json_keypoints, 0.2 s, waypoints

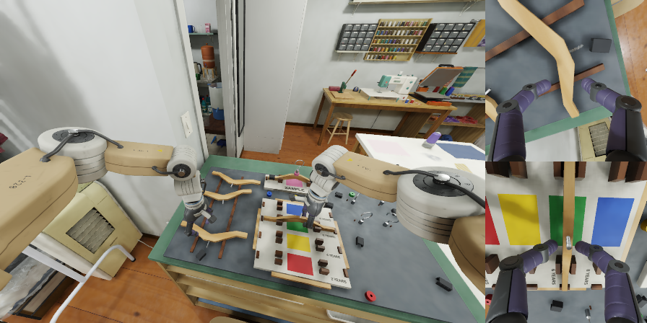R 495 -154 76, 2 2 -100, 100 -1 2, 23, tips 0 -19 146, 0 20 146. L 385 227 84, 0 0 -100, -92 40 0, 41, tips 0 29 146, 0 -28 146. Base. Head 11 38. Camera 102 18 651, 77 15 -63, 19 -98 0
{"right": {"points": [492.6, -157.1, 196.1, 474.1, -154.1, 75.7, 516.7, -154.6, 76.6], "thumb": [0.0, -19.4, 145.7], "index": [0.0, 19.8, 146.1]}, "left": {"points": [384.8, 227.4, 204.2, 356.7, 239.4, 84.3, 412.3, 215.4, 84.2], "thumb": [0.0, 28.9, 145.6], "index": [0.0, -28.3, 146.1]}, "base": [0.0, 0.0, 0.000], "head": [0.194, 0.671]}

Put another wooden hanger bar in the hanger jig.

{"right": {"points": [492.5, -157.3, 196.4, 473.4, -154.2, 76.0, 517.4, -154.8, 77.0], "thumb": [0.0, -20.3, 145.7], "index": [0.0, 19.8, 147.0]}, "left": {"points": [384.6, 227.4, 204.3, 356.4, 239.5, 84.4, 412.4, 215.4, 84.3], "index": [0.0, -29.0, 146.1]}, "base": [0.1, 0.1, 0.000]}
